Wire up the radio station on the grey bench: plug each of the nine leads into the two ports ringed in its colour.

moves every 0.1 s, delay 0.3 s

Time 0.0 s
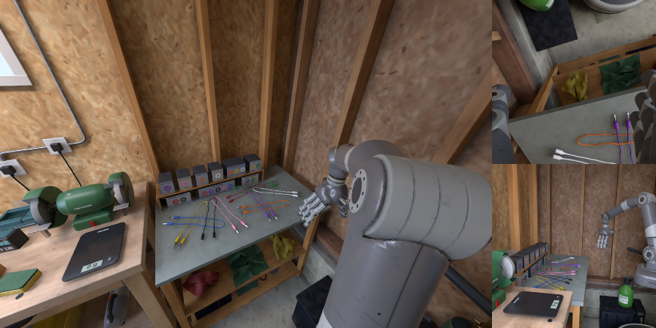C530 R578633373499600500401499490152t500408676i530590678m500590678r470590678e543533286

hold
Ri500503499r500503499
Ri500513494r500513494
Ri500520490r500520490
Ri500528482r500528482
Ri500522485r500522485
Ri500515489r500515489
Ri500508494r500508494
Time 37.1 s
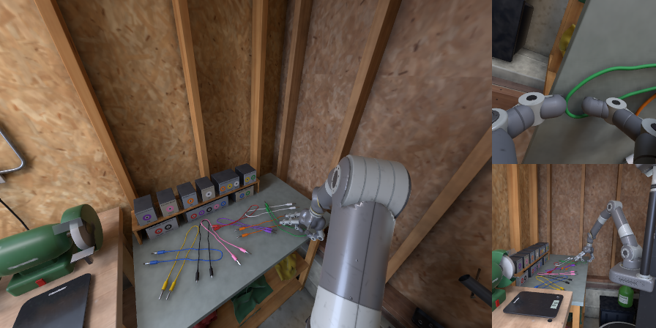C530 R570681388493599514421486559017t500479658i530625657m500519660r470620661e551545310

R500482500r500503497
R500486500
R500493500
R500498500
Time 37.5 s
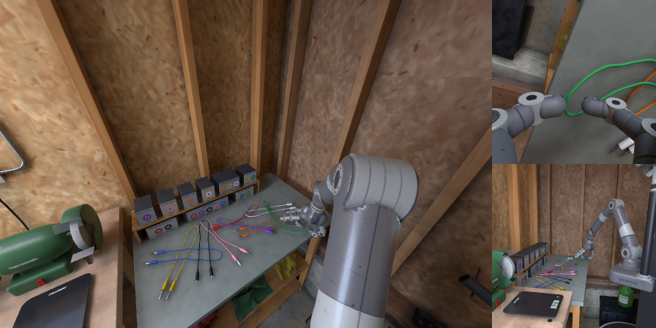C530 R570672388493599514421486559017t500479658i530625657m500519660r470617663e549542305

hold
Rr500506495
R501499499501500500500
R507498495503499503500
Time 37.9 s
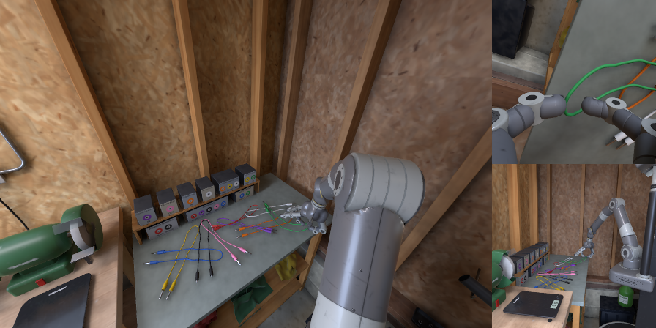C530 R570668388493599514421486559017t500479658i530625657m500519660r470616665e548541304

R512496491504498506500r500505496
R511487492503494506500r500505496
R506477496502490503500r500505496
R502476498501489502500r500504496
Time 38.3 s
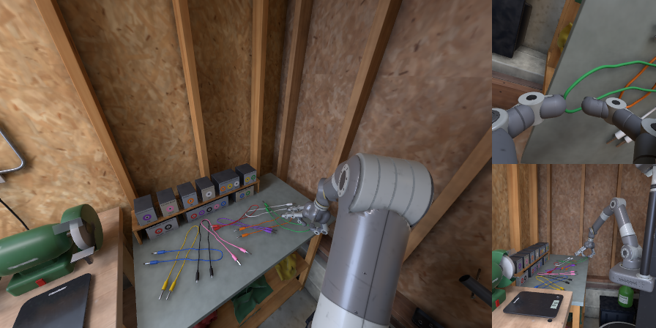C530 R572668386490598516421482558017t500479658i530625657m500519660r470618663e549540302

R501481498500492502500r500503497
R502490500500496501500
hold
hold
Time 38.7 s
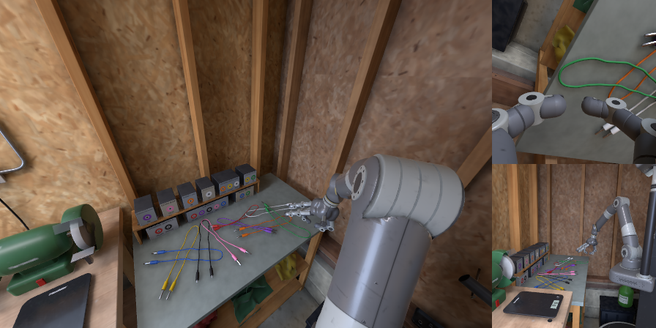C530 R575659384483597517414476546017t500479658i530625657m500519660r470623659e552539297

R500500500500500500500
R498500501500499500500
R489502510499494499500
R478505520499488497500
R468508529499484495500
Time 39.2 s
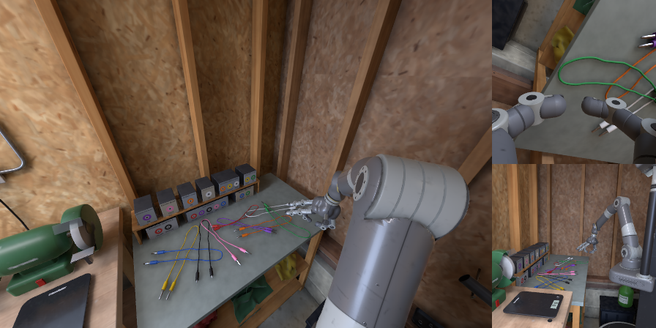C530 R575657384482597517413476544017t500479658i530625657m500519660r470624657e552538296

R462509533499481495500
R459510535499479494500
R459510535499479494500
R459509535500479494500
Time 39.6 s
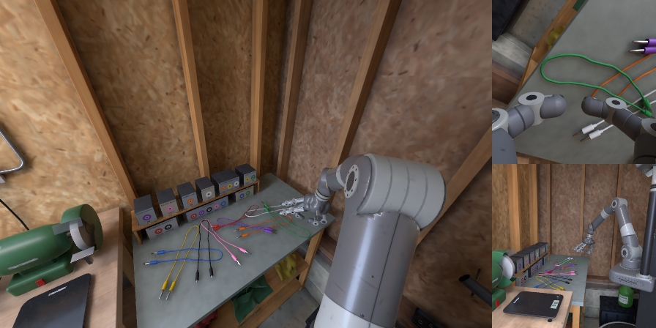C530 R566659392483598513407480529017t500479658i530625657m500519660r470624657e551541302

R460509535501479495500
R460509535501479495500
R461509533502480495500
R469507526502484496500
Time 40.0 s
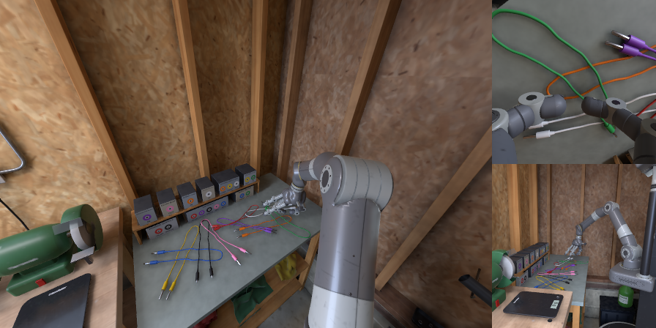C530 R550663406488599507401488502017t500479658i530625657m500519660r470625657e547549316

R478504519502489497500
R489502510502494498500
hold
hold
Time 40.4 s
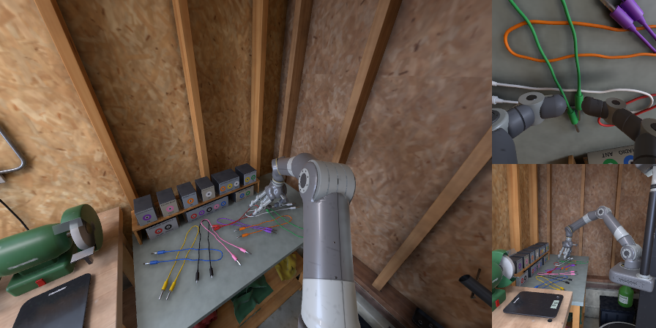C530 R533667420494600505405496470017t500479658i530625657m500519660r470625657e541558328

hold
R502511493
R504522487
R504524487
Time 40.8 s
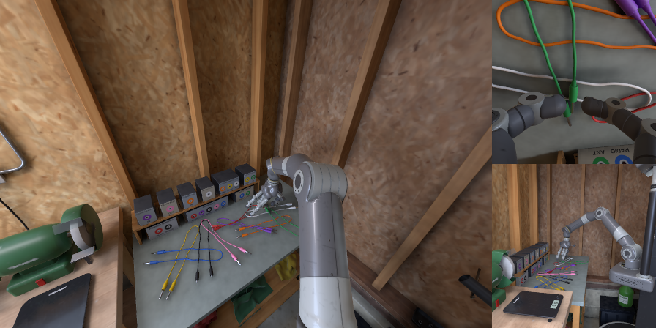C530 R529668424496600506407499463017t500479658i530625657m500519660r470625657e539559330

R503522491499500501500
R501518495
R500513499
R498506505
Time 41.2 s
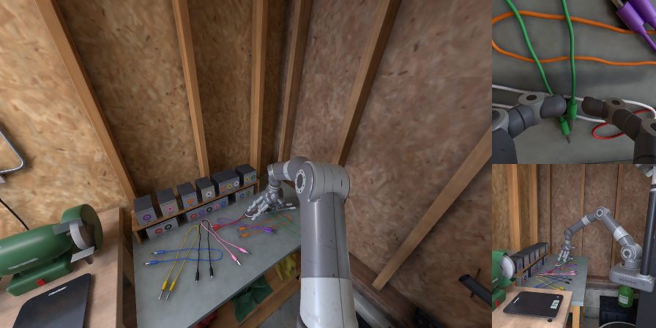C530 R530676420496600506407499463017t500479658i530625657m500519660r470625657e540559329

R496502510
R495501512
R496501510i500499501
R498500506
